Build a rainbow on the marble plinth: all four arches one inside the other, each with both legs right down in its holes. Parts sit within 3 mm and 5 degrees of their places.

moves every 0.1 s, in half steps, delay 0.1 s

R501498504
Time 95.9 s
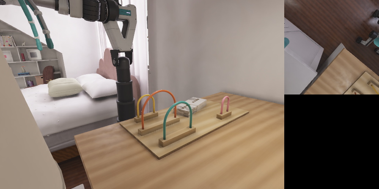C516 R412495370500600500575500566175t500404700i583548700m417548700e350431437

R507498504t500506500i495497500m505497500
R516500507500502500500t500512500i490494500m510494500
R540504511500504500500t500512500i490494500m510494500
R566510518500508500500t500511500i491495500m509495500
R596518523500512500500t500511500i490495500m510495500
R619522528500514500500t500511500i491495500m509495500
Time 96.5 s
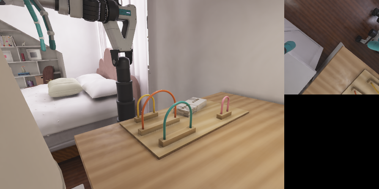C516 R417496371500600500576500565151t500418700i571541700m429541700e351432434

R632526531500516500500t500511500i491495500m509495500
R639528533500516500500t500511500i491494500m509494500
R641528533500518500500t500511500i491494500m509494500
R642528535500518498500t500511500i490494500m510494500
R642528535500518498500t500511500i490495500m510495500
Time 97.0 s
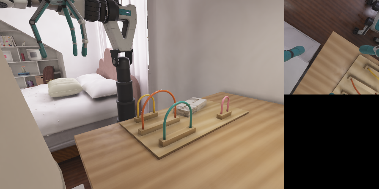C516 R446502377499600500584500555112t500439700i554531700m446531700e367442415

R642528535500518498500t500511500i490495500m510495500
R642528535500518500500t500512500i490494500m510494500e603552431
R642530535500518500500t500512500i490494500m510494500e610546435
R642530535500516500500t500512500i490494500m510494500e616544442
R642530535498516499500t500512500i489494500m511494500e622548451
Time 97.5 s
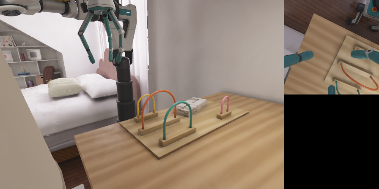C516 R472508383499600501590500545078t500456700i540523700m460523700e385452402

R640528535498516499500t500512500i489494500m511494500e620544460
R640530535498518499500t500513500i489494500m511494500e628546468
R640532535500518498500t500512500i489494500m511494500e628544476
R642532535500518498500t500506500i490494500m510494500e627536483
R640534535500516498500t500504500i495497500m505497500e626518487
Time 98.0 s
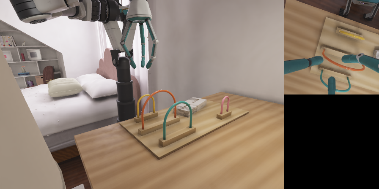C516 R504515390500600500595500532034t500479700i521513700m479513700e418463393

R640532535498516499500t500504499i496498499m504498499e623506492
R639532533498516499500t500501500i499499500m501499500e625506500
R639534533500518498500
R639534533500518498500
R637536534500518498500
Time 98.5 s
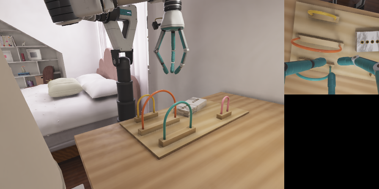C516 R533523397499600500598501521026t500481700i517510700m483510700e446465394

R637538534498516499500
R637538534498516499500
R637540534498516499500
R637542534498518499500
R633546533498516499500e624504566
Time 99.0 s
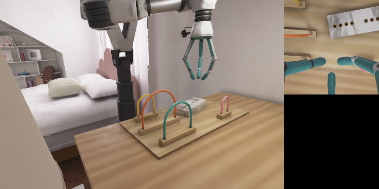C516 R558530403499600501600501510026t500481700i517510700m483510700e468468401

R629548532498516499500e622500574
R613552527498514499500
R594552523497512497500
R566552518497508497500e566520563
R540546511
